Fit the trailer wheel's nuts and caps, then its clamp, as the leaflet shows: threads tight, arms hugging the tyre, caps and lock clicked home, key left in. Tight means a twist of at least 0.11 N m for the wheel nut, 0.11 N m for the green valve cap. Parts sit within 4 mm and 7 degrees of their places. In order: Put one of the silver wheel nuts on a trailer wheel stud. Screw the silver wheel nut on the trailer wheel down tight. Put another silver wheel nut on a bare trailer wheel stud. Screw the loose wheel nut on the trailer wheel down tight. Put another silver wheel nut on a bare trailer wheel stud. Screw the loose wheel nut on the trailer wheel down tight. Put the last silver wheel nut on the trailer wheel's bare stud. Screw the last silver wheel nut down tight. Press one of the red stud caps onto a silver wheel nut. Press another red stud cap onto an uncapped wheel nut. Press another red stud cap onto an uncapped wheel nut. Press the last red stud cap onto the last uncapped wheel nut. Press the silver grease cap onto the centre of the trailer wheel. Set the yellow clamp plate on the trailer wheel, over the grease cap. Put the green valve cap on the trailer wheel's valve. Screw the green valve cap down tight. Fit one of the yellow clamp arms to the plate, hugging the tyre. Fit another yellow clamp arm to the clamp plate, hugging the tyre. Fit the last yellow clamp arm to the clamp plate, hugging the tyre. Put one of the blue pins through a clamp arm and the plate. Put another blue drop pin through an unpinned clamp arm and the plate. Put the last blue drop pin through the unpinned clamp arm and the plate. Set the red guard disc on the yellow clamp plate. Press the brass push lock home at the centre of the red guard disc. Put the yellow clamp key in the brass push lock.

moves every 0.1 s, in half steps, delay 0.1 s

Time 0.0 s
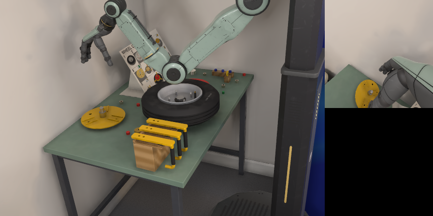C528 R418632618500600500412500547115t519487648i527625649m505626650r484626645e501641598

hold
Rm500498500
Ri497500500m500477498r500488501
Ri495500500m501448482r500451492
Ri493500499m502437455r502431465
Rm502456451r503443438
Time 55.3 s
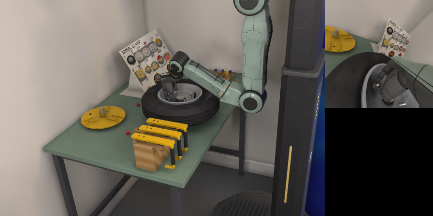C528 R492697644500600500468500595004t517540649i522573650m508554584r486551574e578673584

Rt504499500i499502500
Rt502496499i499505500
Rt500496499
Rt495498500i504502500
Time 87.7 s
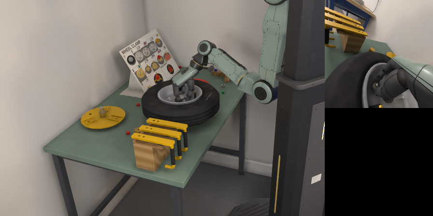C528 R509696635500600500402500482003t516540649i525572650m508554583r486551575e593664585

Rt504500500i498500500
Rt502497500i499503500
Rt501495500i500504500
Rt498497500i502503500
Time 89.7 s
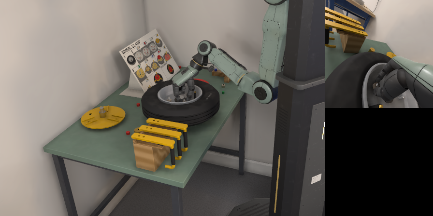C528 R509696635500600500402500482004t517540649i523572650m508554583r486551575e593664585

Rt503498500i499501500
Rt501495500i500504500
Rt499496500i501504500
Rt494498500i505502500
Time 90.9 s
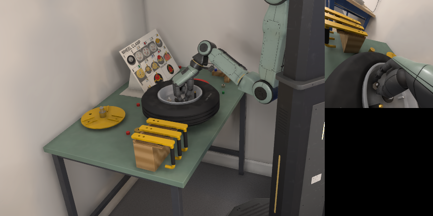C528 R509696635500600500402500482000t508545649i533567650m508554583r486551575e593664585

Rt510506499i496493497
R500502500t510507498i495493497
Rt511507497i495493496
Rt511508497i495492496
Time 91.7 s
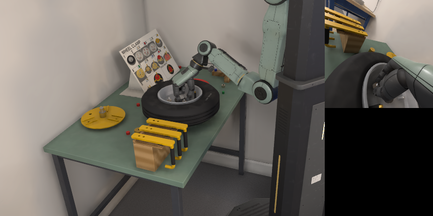C528 R509696635500600500402500482004t518540649i523572650m508554583r486551575e593664585

Rt501496499i499503499
Rt500495499i500504499
Rt497497500i504503500
Rt492500500i509500500
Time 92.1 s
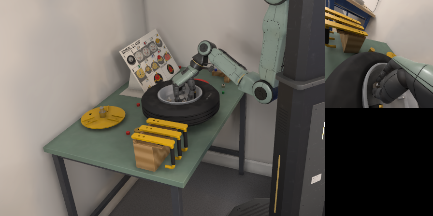C528 R509696635500600500402500482010t520535648i521576650m509554583r486551575e593664585

Rt487505500i512495500
Rt487508500i511493500
Rt494508500i505493500
Rt503509500i499491499
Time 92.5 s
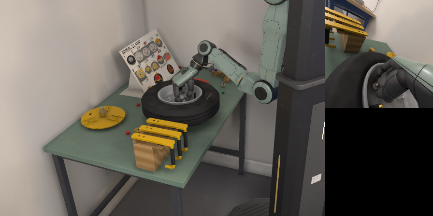C528 R509696635500600500402500482001t505542649i536570650m508554583r486551575e593664585

Rt509511499i495489497
Rt509510499i495490497
Rt509506499i495493497
Rt510506499
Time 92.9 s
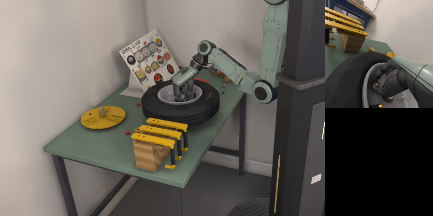C528 R509696635500600500402500482000t508545649i533566650m508554583r486551575e593664585

Rt510506498i495493497
Rt510507498i495493497
Rt511508497i495492496
Rt511509497i495491496
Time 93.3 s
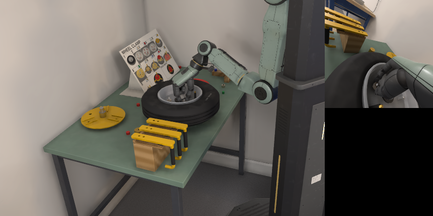C528 R509696635500600500402500482001t513541649i528570650m508554583r486551575e593664585

Rt511510496i496490496
Ri497490496
hold
Rt502498500i499502500
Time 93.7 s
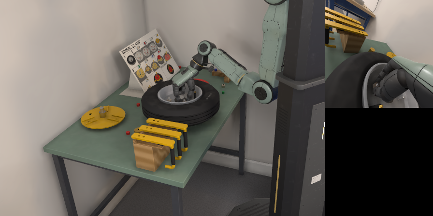C528 R509696635500600500402500482004t520539649i522572650m509554583r486551575e593664585

Rt501495500i500504500
Rt498496500i501504500
R500500500t493498500i506501500
Rt488503500i511497500
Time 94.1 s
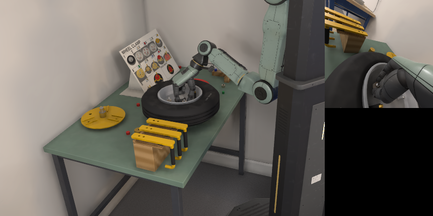C528 R509696635500600500402500482010t519535649i523576650m508554583r486551575e593664585

Rt487507500i512494500
Rt491508500i508493500
Rt499508500i501492499
Rt506510499i496490498
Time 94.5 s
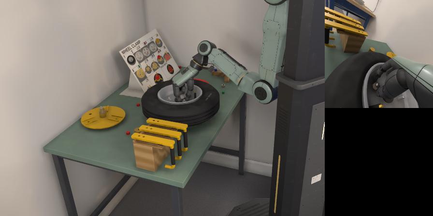C528 R509696635500600500402500482000t505543649i536568650m508554583r486551575e593664585

Rt509511499i494489497
Rt510506499i496493497
Ri496493497
Rt510506498i496493497
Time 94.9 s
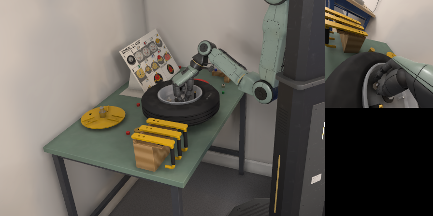C528 R509696636500600500402500482000t509544649i532567650m508554583r486551575e593664585

Rt510507498i495493497
Rt511508498i495493497
Rt511508497i495492496
Rt511509497i495491496
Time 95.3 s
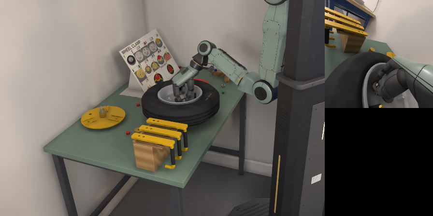C528 R509696635500600500402500482001t513541649i528570650m508554583r486551575e593664585

Rt510510496i496490496
hold
Rt503499500i498501500
Rt501496500i499504500
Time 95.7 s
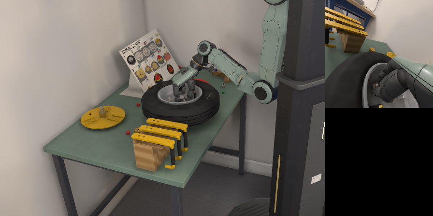C528 R509696635500600500402500482005t520539649i522572650m509554583r486551575e593664585

Rt500496500i500504500
Rt496497500i504502500
Rt490501500i509499500
Rt487505500i513495500
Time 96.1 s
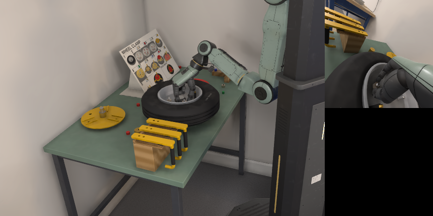C528 R509696635500600500402500482011t518535649i524576650m508554583r486551575e593664585

Rt488508500i511493500
Rt496508500i504493499
Rt504510499i497491498
Rt509511498i494489497
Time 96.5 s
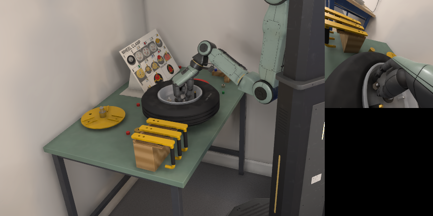C528 R509696635500600500402500482000t506543649i536568650m508554583r486551575e593664585

Rt510507499i495492498
Ri496493498
Rt510506499i496493497
Rt510507498
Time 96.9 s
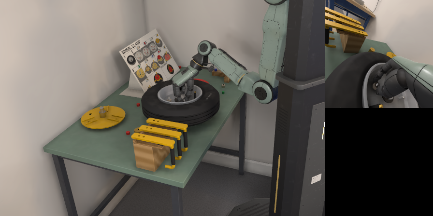C528 R509696635500600500402500482000t509544649i532568650m508554583r486551575e593664585

Rt510507498i495493497
Rt511508497i495492496
Rt511509497i495491496
Rt510510496i495490496
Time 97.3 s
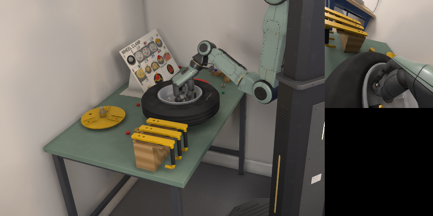C528 R509696635500600500402500482002t514541649i527571650m508554583r486551575e593664585

Rt509511497
Rt504500500i497501500
Rt502497500i499503500
Rt501496500i500504500
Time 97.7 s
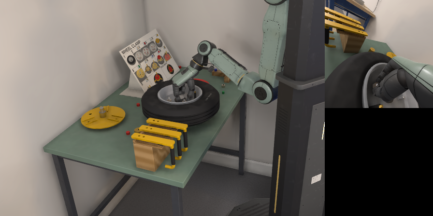C528 R509696635500600500402500482007t520538649i521574650m509554583r486551575e593664585

Rt498497500i502503500
Rt492499500i507500500
Rt487504500i512496500
Rt487507500i512493500
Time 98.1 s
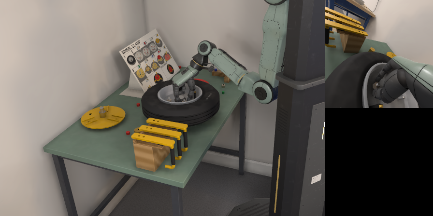C528 R509696635500600500402500482009t512536649i529575650m508554583r486551575e593664585

Rt493508499i507493499
Rt501509499i500492498
Rt507511499i495490498
Rt509510499i494490497
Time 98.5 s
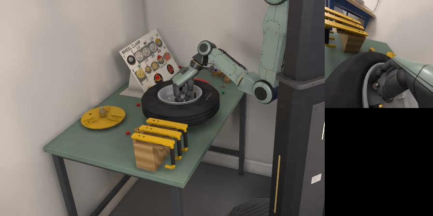C528 R509696635500600500402500482000t507545649i534566649m508554583r486551575e593664585

Rt510506500i496493498
Rt510506499i496493497
Rt510506498i496493497
Rt510507498i495493497
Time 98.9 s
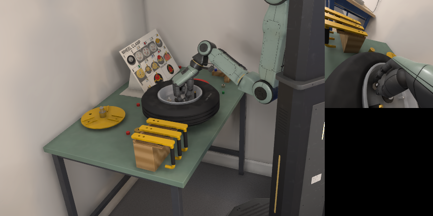C528 R509696635500600500402500482000t510543649i531568650m508554583r486551575e593664585

Rt511508497i495492496
Rt511509497i495492496
Rt511510496i496491496
Rt510511497i497490497
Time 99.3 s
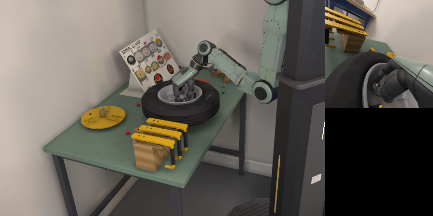C528 R509696635500600500402500482003t515540649i525571650m508554583r486551575e593664585

Ri498489497
Rt502498500i498501500
Rt501495500i499504500
Rt499495500i501504500
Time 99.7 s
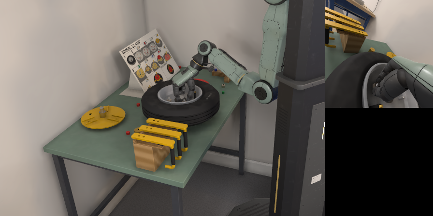C528 R509696635500600500402500482006t520538649i521574650m509554583r486551575e593664585

Rt495498500i505502500
Rt489502500i510498500
Rt487506500i513494500
Rt490508499i509493499
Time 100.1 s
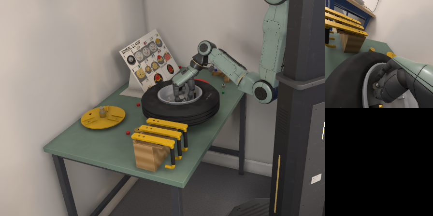C528 R509696635500600500402500482009t512536649i530575650m508554583r486551575e593664585

Rt498509500i503492499
Rt505510499i497491498
Rt509511499i494489497
Rt510507499i495493498
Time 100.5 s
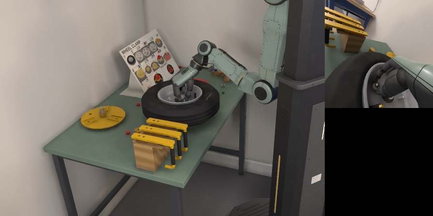C528 R509696636500600500402500482000t507545649i534566650m508554583r486551575e593664585

hold
Rt510506499i496493497
R500502500t510507498i496493497
Rt511507497i495493496
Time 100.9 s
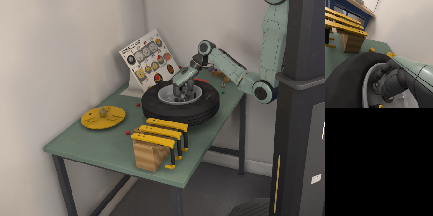C528 R509696635500600500402500482000t511543649i531569650m508554583r486551575e593664585

Rt511508497i495492496
Rt511509497i495491496
Ri496490497
Rt509511497i497490497
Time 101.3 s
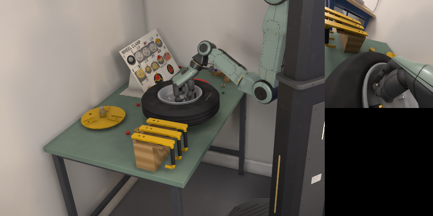C528 R509696635500600500402500482004t516540649i525572650m508554583r486551575e593664585

Rt503499500i497501500
Rt502497500i499503500
Rt500496499i500504499
Rt497497499i503503499
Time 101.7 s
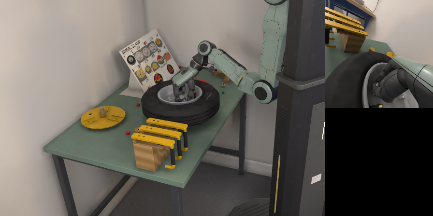C528 R509696635500600500402500482008t520537649i521575650m509554583r486551575e593664585

Rt491500500i508500500
Rt487504500i512496500
Rt488507500i512493500
Rt494508500i506493500
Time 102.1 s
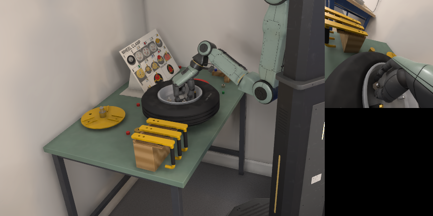C528 R509696635500600500402500482005t507539649i534572650m508554583r486551575e593664584

Rt502509500i499491499
Rt508511499i494489497
Rt509510499i494489497
Rt510506499i496493498
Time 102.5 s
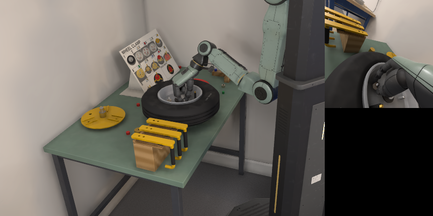C528 R509696635500600500402500482000t507545649i533566649m508554583r486551575e593664585

Ri496493498
Rt511506498i496493497
Ri495493496
Rt511508497i495493496
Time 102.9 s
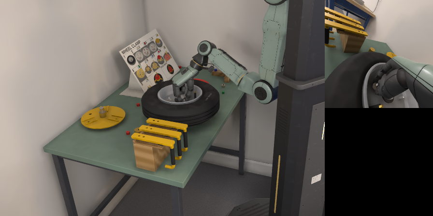C528 R509696635500600500402500482000t511543649i531568650m508554583r486551575e593664585

Rt511509497i494492496
Rt511510497
Ri497490497
Rt508512497
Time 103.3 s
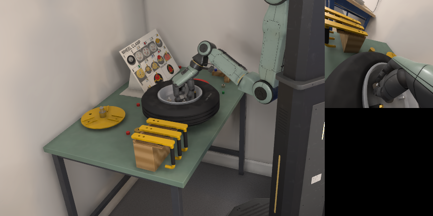C528 R509696635500600500402500482004t517540649i524572650m508554583r486551575e593664585

Rt502498500i498502500
Rt501495499i499504499
Rt499495499i501504499
Rt493498500i506501500
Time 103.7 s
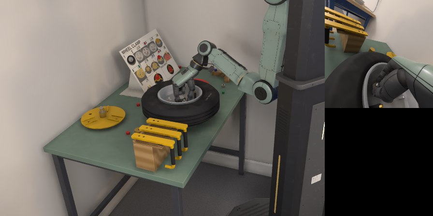C528 R509696635500600500402500482010t520536648i522576649m509554583r486551575e593664585

Rt488503500i511497500
Rt486507500i512494500
Rt491508500i508493500
Rt499508499i501492499
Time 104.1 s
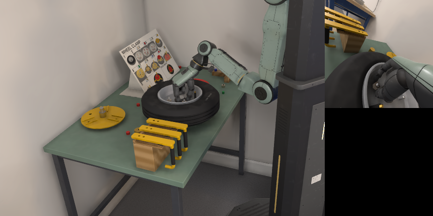C528 R509696635500600500402500482002t505541649i535571650m508554583r486551575e593664585

Rt507510499i496490498
Rt510511499i495489497
Rt510506500i496493498
hold
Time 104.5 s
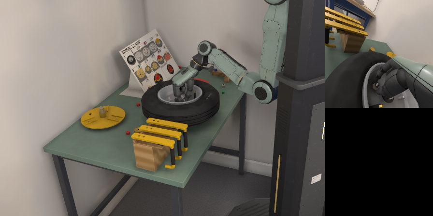C528 R509696636500600500402500482000t508545649i534566650m508554583r486551575e593664585

Rt510506499i495493497
Rt511507498i495493497
Rt511507497i494493496
Rt511508497i495492496
